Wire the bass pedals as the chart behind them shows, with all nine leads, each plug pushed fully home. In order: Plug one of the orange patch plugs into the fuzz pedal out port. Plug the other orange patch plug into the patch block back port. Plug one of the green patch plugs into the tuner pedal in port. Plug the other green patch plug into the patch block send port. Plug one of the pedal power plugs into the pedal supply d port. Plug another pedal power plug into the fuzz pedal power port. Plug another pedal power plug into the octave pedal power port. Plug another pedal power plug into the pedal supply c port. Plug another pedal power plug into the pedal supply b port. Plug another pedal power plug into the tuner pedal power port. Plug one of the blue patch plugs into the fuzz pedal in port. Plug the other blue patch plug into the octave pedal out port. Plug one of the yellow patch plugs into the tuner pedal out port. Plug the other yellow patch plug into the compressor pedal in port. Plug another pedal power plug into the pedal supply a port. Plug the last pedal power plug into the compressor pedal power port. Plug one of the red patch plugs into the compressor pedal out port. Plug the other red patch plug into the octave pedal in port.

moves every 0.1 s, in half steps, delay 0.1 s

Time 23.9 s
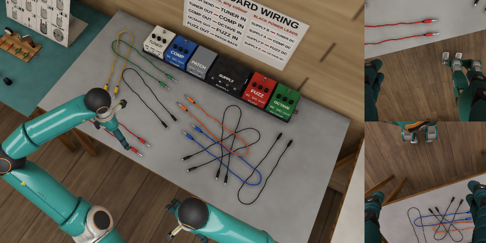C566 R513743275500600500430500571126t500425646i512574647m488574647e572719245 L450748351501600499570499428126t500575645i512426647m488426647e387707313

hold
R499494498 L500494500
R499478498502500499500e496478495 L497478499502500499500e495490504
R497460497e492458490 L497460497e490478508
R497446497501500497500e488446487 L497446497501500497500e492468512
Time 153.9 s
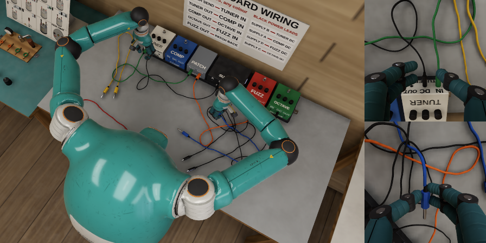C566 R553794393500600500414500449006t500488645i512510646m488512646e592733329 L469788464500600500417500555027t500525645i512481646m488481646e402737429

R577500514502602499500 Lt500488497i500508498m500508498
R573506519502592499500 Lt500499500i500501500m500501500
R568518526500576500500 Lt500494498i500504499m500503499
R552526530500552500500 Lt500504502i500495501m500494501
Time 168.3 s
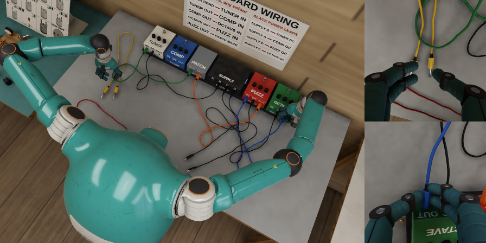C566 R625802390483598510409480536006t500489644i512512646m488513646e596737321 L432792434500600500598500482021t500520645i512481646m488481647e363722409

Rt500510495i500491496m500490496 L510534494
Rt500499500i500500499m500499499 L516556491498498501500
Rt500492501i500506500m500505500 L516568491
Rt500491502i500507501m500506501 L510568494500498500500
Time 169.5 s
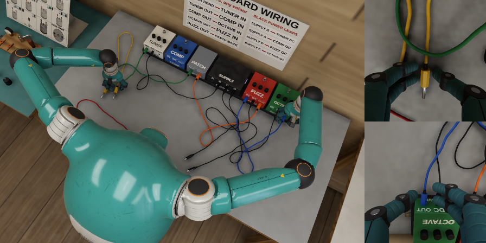C566 R620789382497600503407496537022t500480646i512519647m488519647e600728310 L436813432500600500599500484021t500520645i512481646m488481647e366734413

R496498493496500498500
R500500500 Lt500501501
R498500501
hold
Rt500494502i500506502m500506502
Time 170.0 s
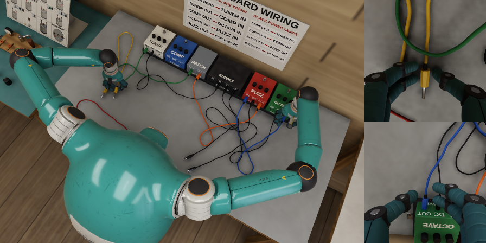C566 R619788380500600500407500537022t500480646i512519647m488519647e600726307 L436813432500600500599500484021t500519645i512481646m488481647e366734413

Rt500477505i500523505m500523505
Rt500460504i500542503m500537503 Lt500502501
Rt500454498i500545498m500547498
Ri500533495m500535495
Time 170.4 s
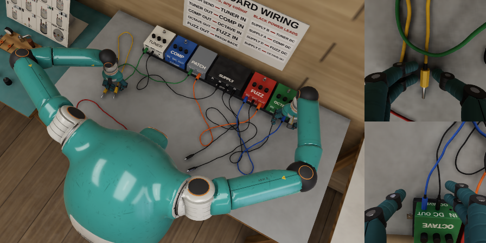C566 R619788380500600500407500537078t500451651i512548652m488546652e600726307 L436813432500600500599500484021t500519645i512481646m488481647e366734413

Rt500481495i500519496
Rt500491497i500508498
Rm500503499
Rt500499500 Lt500498500i500503500m500503500
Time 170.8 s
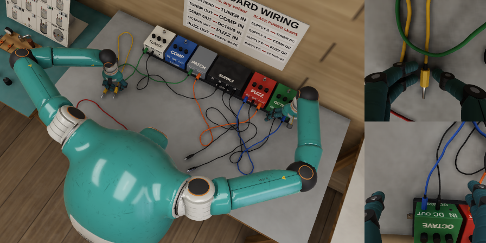C566 R619788380500600500407500537126t500425646i512574647m488573647e600726307 L436813432500600500599500484021t500519646i512481646m488481647e366734413

Lt500495500i500504500m500505500
Rt500501500 Li500504500
Lt500495500i500504500m500505500
Lt500495500i500504500m500505500
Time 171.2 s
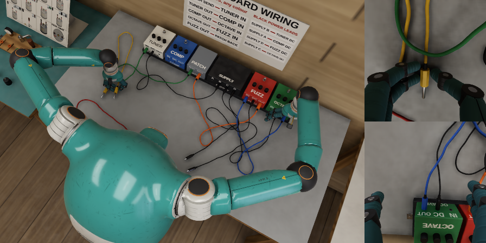C566 R619788380500600500407500537126t500425646i512574647m488574647e600726307 L436812432500600500599500484014t500516646i512485646m488485647e366734413

Lt500495500i500504500m500505500
Lt500499500i500504501m500500499
Li500504500m500500499
Li500505500
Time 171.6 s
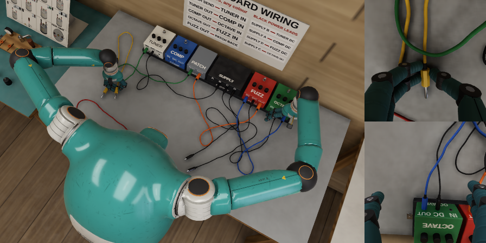C566 R619788380500600500407500537126t500425645i512574647m488574647e600726307 L436812432500600500599500484010t500515646i512489647m488487647e366734413

Lt500491497i500504498m500507498
Lt500483493i500509495m500513496
Lt500477489i500515492m500517493
hold
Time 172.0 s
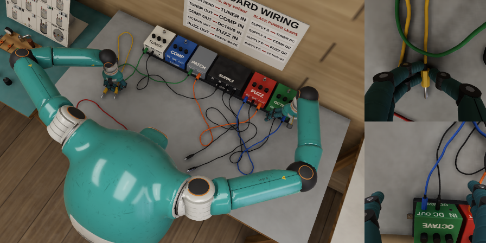C566 R619788380500600500407500537126t500425645i512574647m488574647e600726308 L436813432500600500599500484007t500513645i512490646m488488647e366734413

Lt500480490i500514493
L497500499
L497486499
L499466498500498500500
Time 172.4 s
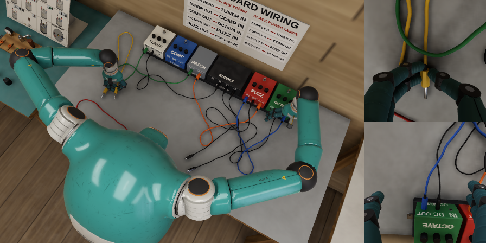C566 R619788380500600500407500537126t500425645i512574647m488574647e600726307 L436812432500600500599500484006t500512645i512490646m488488647e366734413

L508454491502488499500
L516454479500474500500
L530470467500458500500
L543488457500444500500
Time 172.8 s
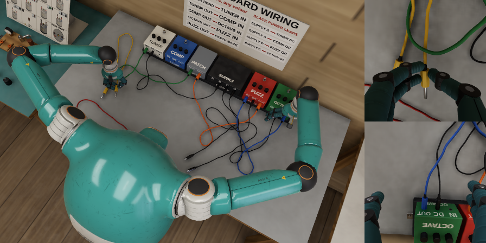C566 R619788380500600500407500537126t500425645i512574647m488574647e600726307 L438803429500600500600500497006t500512645i512490646m488488647e366730412

L556500457500440500500
L561500465500444500500
L561500465500452500500
L556500461500464500500
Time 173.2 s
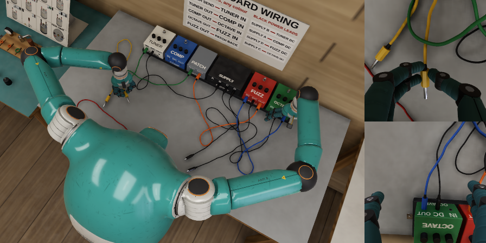C566 R619788380500600500407500537126t500425645i512574647m488574647e600726307 L450803421500600500593500538006t500512645i512490646m488488647e374737418

L545502461500478500500
L530500467
L515500478
hold
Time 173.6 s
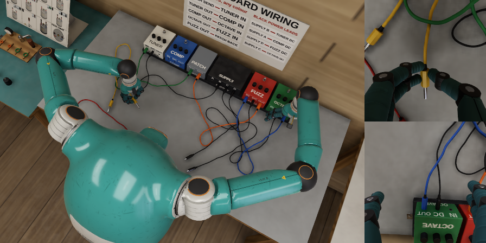C566 R619788380500600500407500537126t500425645i512574647m488574647e600726307 L458803413500600500587500550006t500512645i512490646m488488647e383744422

hold
hold
hold
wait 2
Rt500502500i500499500m500498500 L500482500500496500500
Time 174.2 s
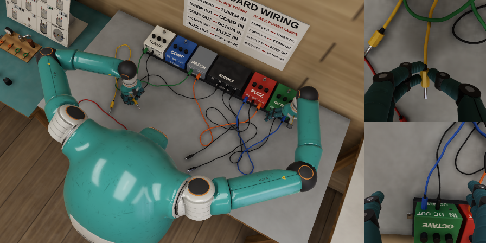C566 R619788380500600500407500537126t500425645i512574647m488574647e600726307 L458803412500600500587500550006t500512645i512490646m488488647e384744422

R500500500499500498500t500510500i500490500m500490500 L499466503500490500500
Rt500512500i500489500m500488500 L501460513502464499500e498472504
Rt500511500i500490499m500489500 L499468523500434500500
Rt500508500i500491499m500489500 L499480531500414500500
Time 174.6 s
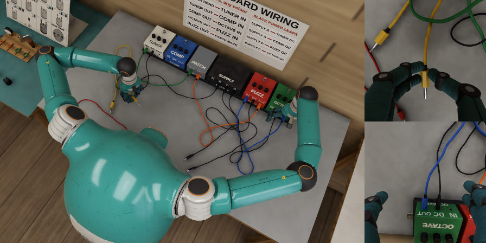C566 R619788380500600500407500537114t500434646i512565648m488565647e600726308 L458797414500600500580500560006t500512645i512490646m488488647e384741423

Rt500506500i500490500m500489500 L497494531500406500500
Rt500505500i500489500m500489500 L498500533500402500500
Rt500506500i500488500m500489500 L501500538502400499500
Rt500507500i500489498m500489496 L509500548502400499500
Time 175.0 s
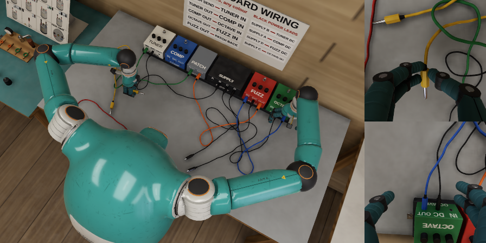C566 R619788380500600500407500537093t500443646i512554647m488552647e600726308 L458795420500600499525501597006t500512645i512490646m488488647e383740422

Rt500508500i500489493m500489492 L516500557502402499500
Rt500508500i500488487m500487486 L530500573502408499500
Rt500508497i500488486m500488487 L539498586502416499500
Rt500509493i500489490m500489491 L547498591500426500500
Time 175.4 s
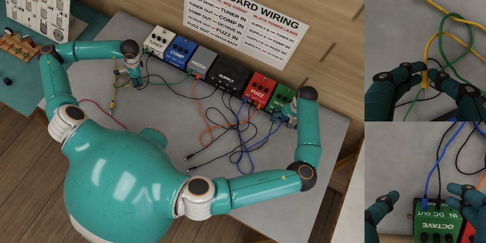C566 R619788380500600500407500537069t500451646i512538640m488537639e600726308 L462795433500600500454500589006t500512645i512490646m488488647e387742424

Rt500509490i500490495m500490496 L549502590500438500500
Rt500511487i500490499m500489499 L546512582503454501500
Rt500511490i500490500m500495500 L540522571503470501500
Rt500509493i500495500m500495500 L530526552502484499500
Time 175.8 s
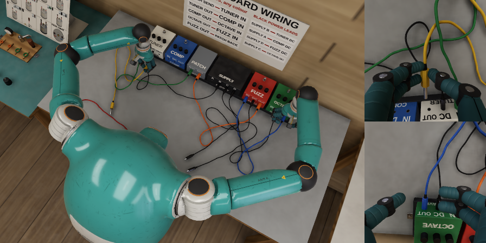C566 R619788380500600500407501537043t500464636i512525631m488524630e600726308 L472796452500600499419500559006t500512645i512490646m488488647e401745428

Rt500506497i500496500m500496500 L519526533
Rt500505499 L507516517
Rt500505500i500498500m500498500 L502506503
Rt500507501
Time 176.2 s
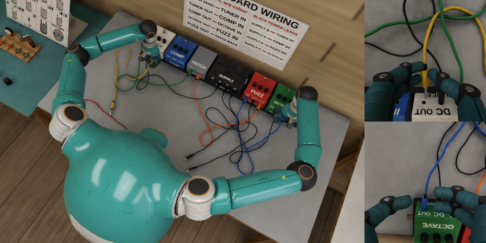C566 R619788380500600500407500537028t500473629i512519631m488518630e600726308 L476800460500600499415500553006t500512645i512490646m488488647e408746428

hold
Rt500501500 L501500502
Rt500501499i500497499m500498499 L508504509501504502500
Rt500502500i500499500m500500501 L513510518501506502500
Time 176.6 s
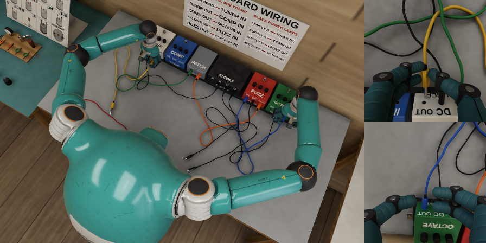C566 R619788380500600500407500537021t500479630i512518631m488518630e600726308 L476801460500600500415500553006t500512645i512490646m488488647e408747428

Rt500503499i500498499m500498499 L515508522
Rt500502500i500501500m500501500 L511502519
L506498510
hold
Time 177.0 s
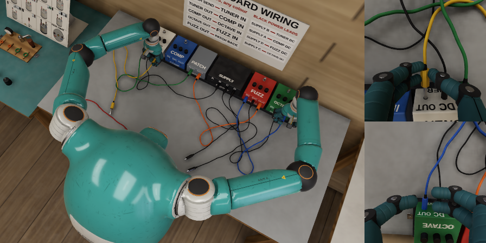C566 R619788380500600500407500537018t500481629i512516630m488517630e600726308 L479802464499600500417499555006t500512645i512490646m488488647e413746429

hold
L505500509
L510500517
L513500523
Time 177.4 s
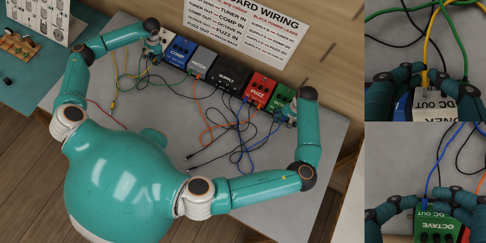C566 R619788380500600500407500537019t500481629i512517630m488518630e600726308 L479802465499600500417499555006t500512645i512491646m488488647e414746429

L512498525
L511500524
L511498524
L509498520
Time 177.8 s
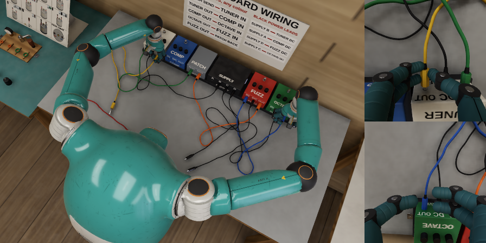C566 R618788380500600500407500537019t500481629i512517630m488518630e600726308 L481802468499600499417499555006t500512645i512490646m488488647e418746429

L509500516
hold
hold
L500498504
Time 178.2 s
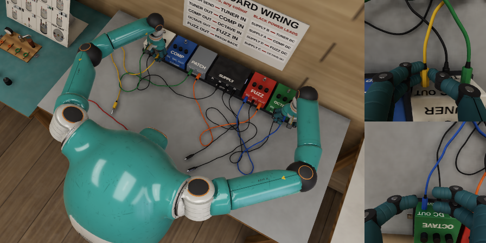C566 R618788380500600500407500537019t500481629i512517630m488518630e600726308 L482802470499600499417499555006t500512645i512490646m488488647e420745429

L498498501
L500500500
L500500500
hold
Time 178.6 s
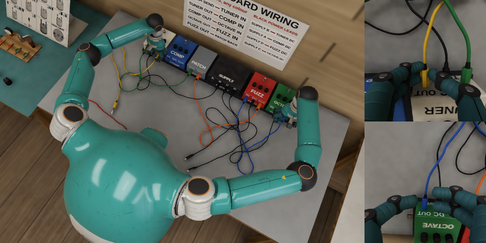C566 R619788380500600500407500537019t500481629i512517630m488518630e600726308 L482802470499600500417499555006t500512645i512490646m488488647e419745429

hold
Li500514494
Lt500487494i500509496m500511495
Lt500499498i500499499m500501498
Lt500507500i500492500m500494500
Lt500508501i500491501m500494500
Lt500508501i500491501m500494500
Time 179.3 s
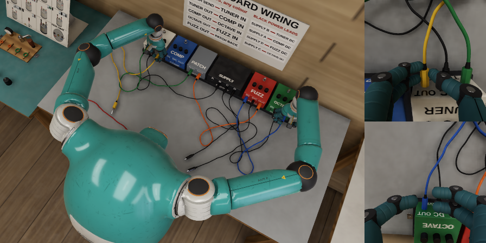C566 R619788380500600500407500537019t500481629i512517630m488518630e600726308 L482802470499600500416499555010t500514645i512488646m488486646e419745429

Lt500504500i500496500m500497500
Li500499500m500499500
Lt500501500
Lt500501501
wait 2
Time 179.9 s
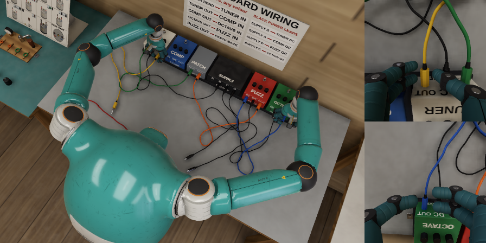C566 R619788380500600500407500537019t500481629i512517630m488518630e600726308 L482802470499600500416499555022t500520645i512481646m488481646e419745429

L498496501
L497480499
L494460494500506500500
L480454472499532498500
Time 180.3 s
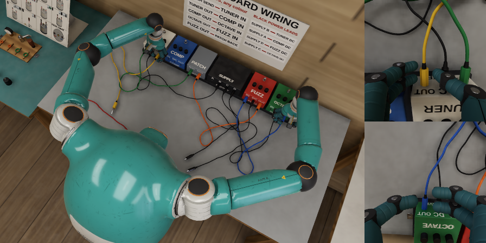C566 R619788380500600500407500537019t500481629i512517630m488518630e600726308 L482800469499600500416499555022t500520646i512481646m488481646e419745429

L460460449499562498500
L444478433498584501500
L438492423498596501500
L436500419498602501500
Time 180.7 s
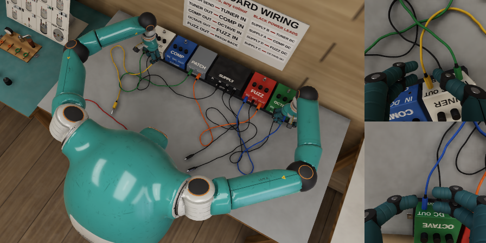C566 R619788380500600500407500537019t500481629i512517630m488518630e600726308 L474792460500600501445499583022t500520646i512481646m488481646e406741429

L436500419498604501500
L437502421497604502500
L435502422497604502500
L434500420497604502500
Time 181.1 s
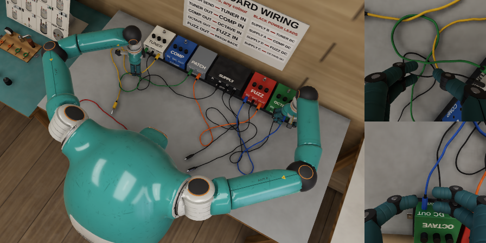C566 R619788380500600500407500537019t500481629i512517630m488518630e600726308 L461792443500600501517499598022t500520646i512481646m488481646e388738425

L434500420498604501500
L437502421498602501500
L438500423497602502500
L439500424497600502500
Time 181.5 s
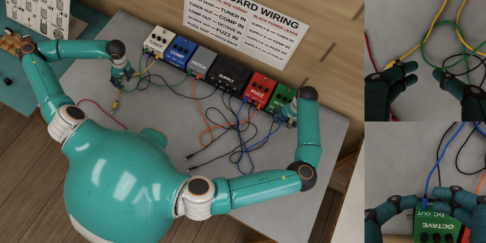C566 R619788380500600500407500537019t500481629i512517630m488518630e600726308 L447792426500600501581499559022t500520646i512481646m488481646e372732417

L442500430497594502500
L454500443498574501500
L469500462498552501500
L485500481498528501500
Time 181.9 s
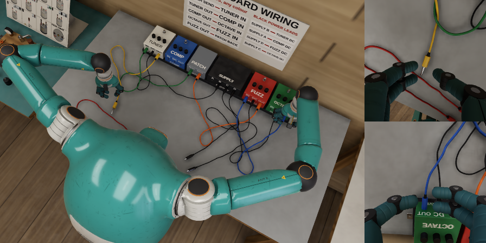C566 R619788380500600500407500537019t500481629i512517630m488518630e600726308 L434792412500600500600500496022t500520646i512481646m488481646e361721407

hold
L500500500
hold
L501502502
L506516503500502500500
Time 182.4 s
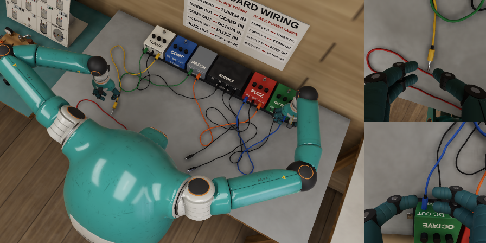C566 R619788380500600500407500537019t500481629i512517630m488518630e600726308 L432792409499600500599501483022t500520646i512481646m488481646e359719405

L511534507499506498500
L514554513499510498500
L516566516500510500500
L513568511502506499500
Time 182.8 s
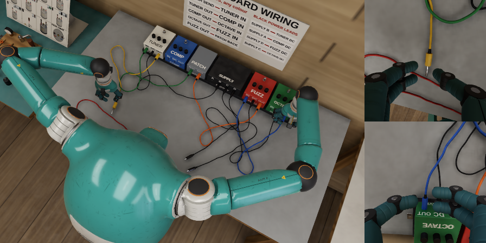C566 R619788380500600500407500537019t500481629i512517630m488518630e600726308 L434799411500600499598500479022t500520646i512481646m488481646e361725408

L506558503502502499500
L500542500
L499526498
L500512500
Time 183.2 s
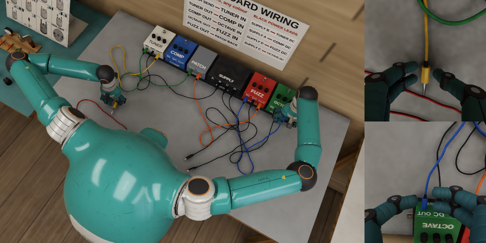C566 R619788380500600500407500537019t500481629i512517630m488518630e600726308 L436811412500600500597500477022t500520646i512481646m488481646e363735410

hold
hold
hold
Lt500496500i500504500m500504500
Lt500495500i500505500
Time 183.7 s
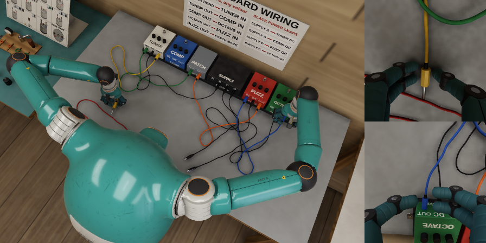C566 R619788380500600500407500537019t500481629i512517630m488518630e600726308 L436812412500600500597500477022t500520645i512481647m488481646e363736410

Li500505500m500505500
Lt500495500i500505500m500505500
Lt500495500i500505500m500505500
L497502499t500495500i500505500m500505500
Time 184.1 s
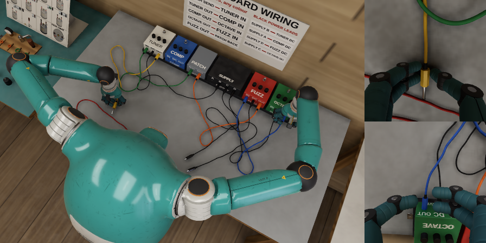C566 R619788380500600500407500537019t500481629i512517630m488518630e600726308 L436812412501600500597499477012t500515646i512487647m488486647e363736410

Lt500500499i500505500m500499500
Lt500495498i500503499m500503499
Lt500487494i500508496m500509496
Lt500480491i500512494m500515494
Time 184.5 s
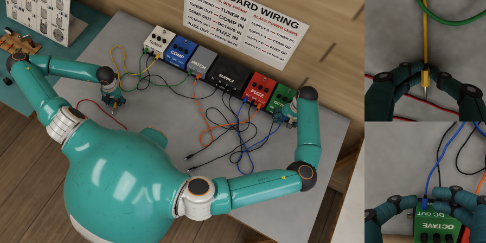C566 R619788380500600500407500537019t500481629i512517630m488518630e600726308 L436812412501600500597499477009t500515646i512489647m488487647e363736410

Lt500479490i500515493m500516493
hold
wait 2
L500498500
L500482500
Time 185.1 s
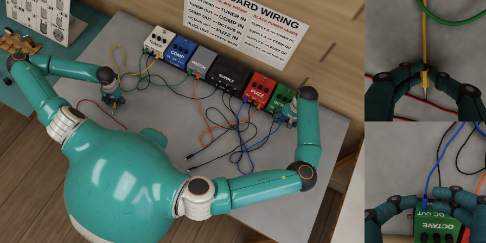C566 R619788380500600500407500537019t500481629i512517630m488518630e600726308 L436813412500600500597500477006t500512645i512490646m488488646e363736410

L500462500
L503436501500498500500
L509422504500488500500
L527434515500456500500
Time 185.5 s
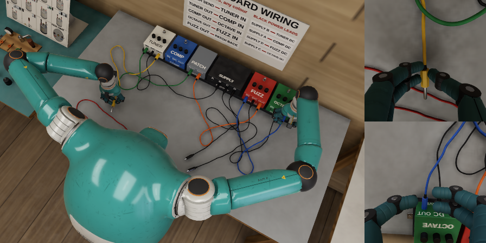C566 R619788380500600500407500537019t500481629i512517630m488518630e600726308 L436805412500600500597500477006t500512645i512490646m488488646e363731410

L547456526500424500500
L560480533500408500500
L564494535500402500500
L564500535500400500500
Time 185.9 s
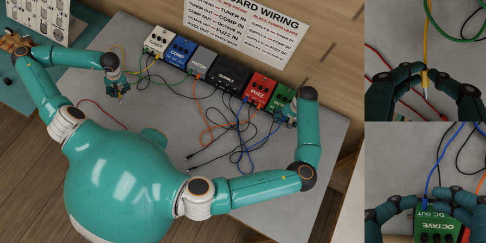C566 R619788380500600500407500537019t500481629i512517630m488518630e600726308 L445794417500600500597500525006t500512645i512490646m488488646e370734415

L564500535502400499500
L564500535502400499500e564526528
L563500533502398499500
L561500534502398499500
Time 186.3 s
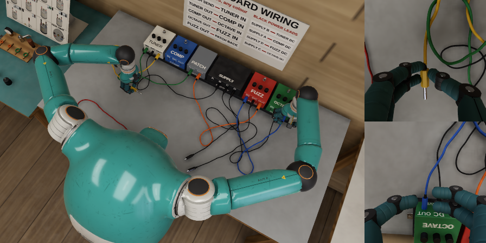C566 R619788380500600500407501537019t500481629i512517630m488518630e600726308 L459794424500600499555500583006t500512645i512490646m488488646e384742422

L562500536502400499500
L560500542502400499500
L559500547502400499500
L554500555502400499500
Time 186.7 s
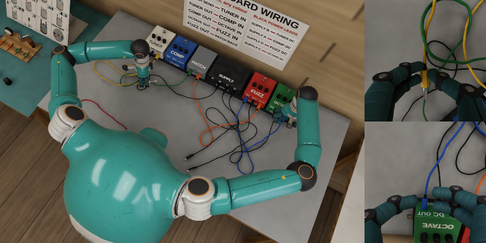C566 R619788380500600500407500537019t500481629i512517630m488518630e600726308 L472794432500600500483500599006t500512645i512490646m488488646e398746426

L551500565502402499500
L544512569502418499500
L538522568502440499500
L529528550502468499500
